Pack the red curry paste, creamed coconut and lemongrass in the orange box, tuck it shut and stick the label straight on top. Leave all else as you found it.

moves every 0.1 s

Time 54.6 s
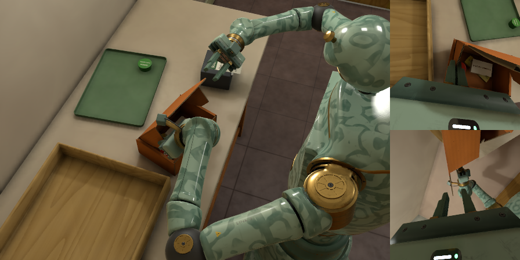C555 R517711451449503414568563462030e614711517 L481735406448577537556498583002e501695313

R489493488484501500500
R487493480491500500500
R486494477
R489496481
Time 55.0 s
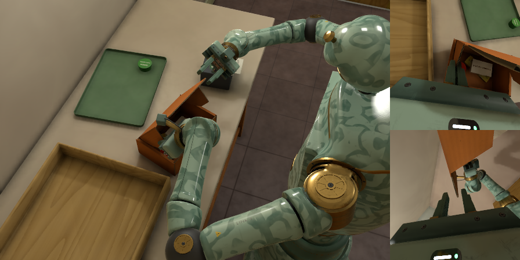C555 R512708445448486416567554449030e608718513 L481735406448577537556498583002e501695313

R494498488
R498499494
R499499498500500500470
hold
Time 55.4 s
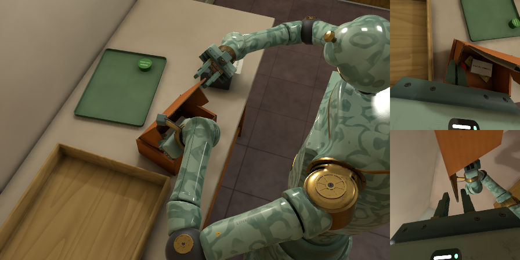C555 R509708441448486416567554449028e606718512 L481735406448577537556498583002e501695313

hold
L501500500
R500499500
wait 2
L501500500501500500528
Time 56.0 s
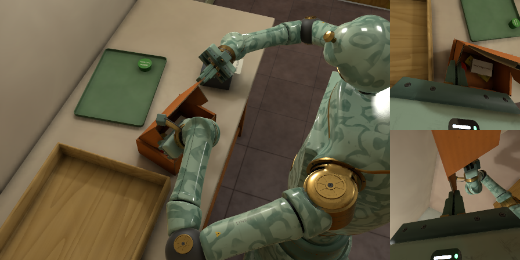C555 R509708441448486415568554450002e605718512 L481735406448577537556498583002e501695313

hold
hold
R501500499
L502496498
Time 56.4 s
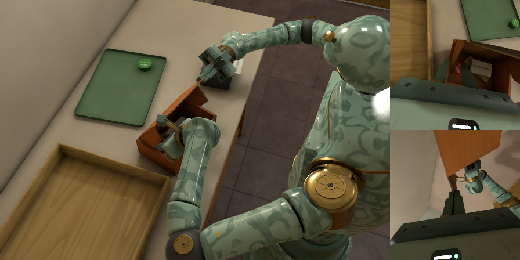C555 R509708441448486416567554449002e605718512 L481735406448577538556497583030e501695313

L506490496
L508481489
L507473480
L501468472499502500500
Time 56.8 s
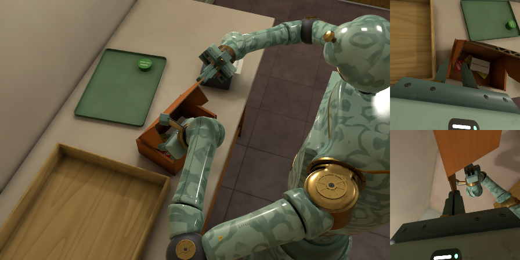C555 R509708441448486416567554450002e605718512 L483728401448576538556497583030e502691308

L493466468497506501500
R501500499501500502500 L489465472494512503528
R502502498503500505500 L491464483491518505500
R504504497506500509500 L496466496488522506500
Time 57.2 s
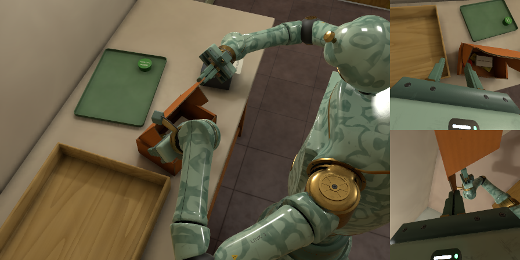C555 R509708440448487415566557451002e606718512 L480713390451578540569506572058e507683297

R506506495510500515500 L501470506487524506500
R508509494513500519500 L507475515486525505500
R509511493515500522500 L513480522486526505500
R508512493516500523500 L518485528486525506500
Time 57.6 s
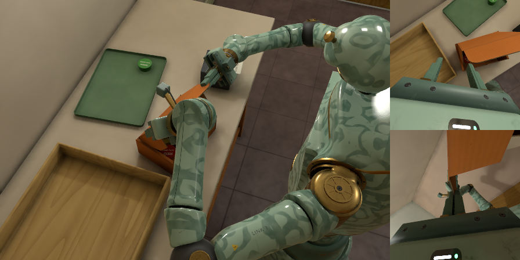C555 R512711438451490413549579463002e607720511 L483703396460582541589523540058e504675303

R506512494516500523500 L521491532486525506500
R506513495516500522500 L524496535485525506500
R505513496516501522500 L527501537485525506500
R505513496516501522500 L528505536485524506500
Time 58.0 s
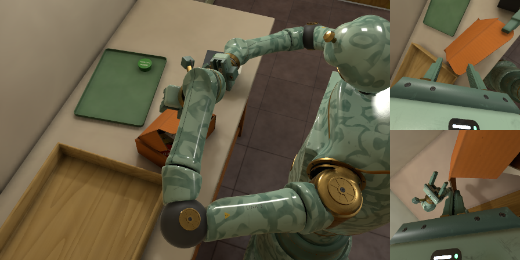C555 R515717436454495411521596484002e608723510 L493700410467587536593536499058e500667320

R503514497516501522500 L528510534485524505500
R502514498517500522500 L522509525489519504500
R502514499517500522500 L511505511495510502500
R501514499516501522500
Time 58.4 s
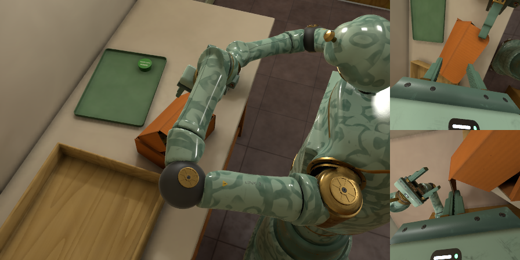C555 R516722435454502411489599508002e609725509 L501704420470591530587538469058e499662334

R500514500516501521500
R499513501516501521500
R498513502516501521500
R497512502514501519500 L504504503497505502500
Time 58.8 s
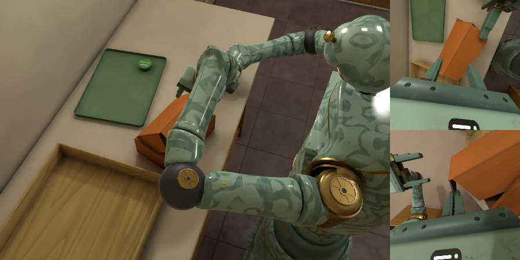C555 R516727435453507412463589527002e610726508 L501704420471591530587538469058e499662334

R498509502511501515500 L511513508491513504500
R499505501 L513521510489517505500
R501500500499500499500 L508527507491514504500
R503497499494500492500 L502532504494509503500
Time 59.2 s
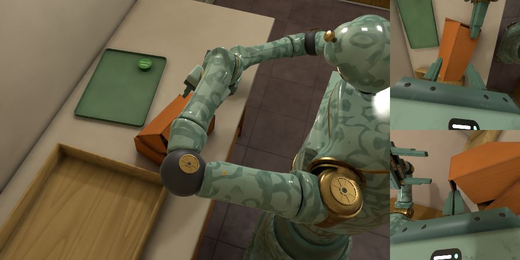C555 R515730435451510413450578537002e610727507 L505712423470592524576538448058e499662341

R504494497490500487500 L497534503
R504494497490500487500 L496529504
R503495498493499491500 L496520503
R502497499496499495516 L498511501
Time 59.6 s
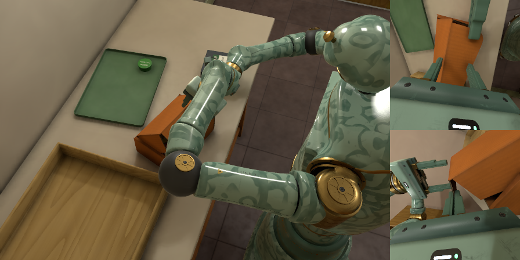C555 R517729434452507412463589528002e611727508 L504723425470593523574538444058e498668343

hold
hold
hold
R502499503
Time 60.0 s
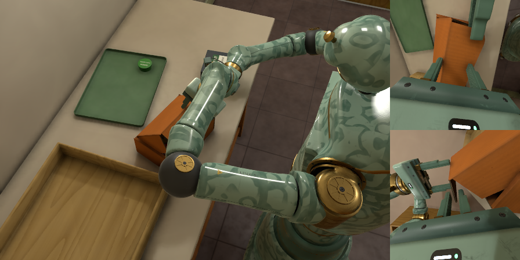C555 R517728434453507412466591525018e610727508 L503725425470593523574538445058e498669343

R505498508
R507498518
R507498528501501499500
R497498537504502497540 L500501500
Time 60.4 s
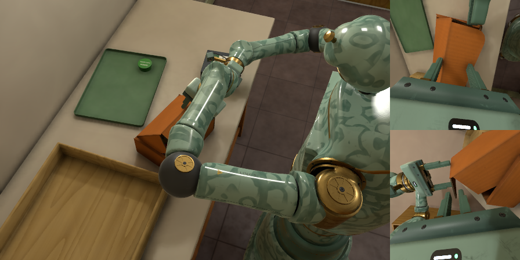C555 R519728442452508412466591526018e615725510 L503725425470593523574538445058e498669343

R481499540507502494540
R464501536509503491540
R452504528511504487500
R445508516512504483500
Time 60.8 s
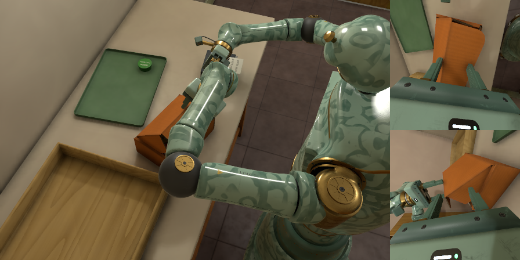C555 R506728457451524416479590538062e605716512 L503725425470593523574538445058e498669343

R443513503511505480500
R445518491509506478500
R449522484507506476500
R459521483505506479500
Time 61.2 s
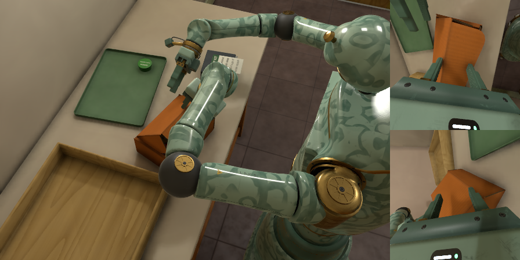C555 R486734456456546423506587549062e579706503 L503725425470593523574538445058e498669343

R473516487503505485500
R486510492502503491500
hold
R499501499
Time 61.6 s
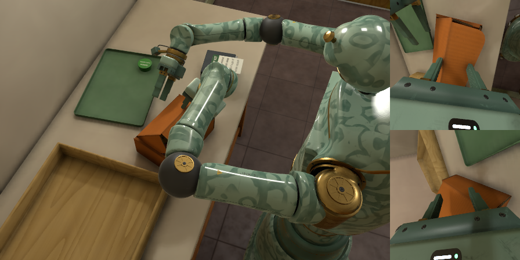C555 R476740452462557427526582551062e569703494 L503725425470593523574538445058e498669343

hold
hold
hold
R499502496
R498505492 L500500500500500500503
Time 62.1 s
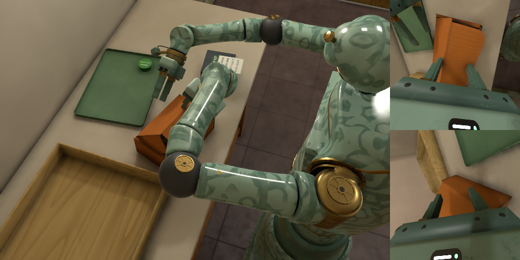C555 R475741452462557427525582551062e568703494 L503725425470593523574538445058e498669343

R497509486500501499500 L498502501500501500500
R496512482 L495504503
R497510484 L490508505
R497507489 L487511507500500500495
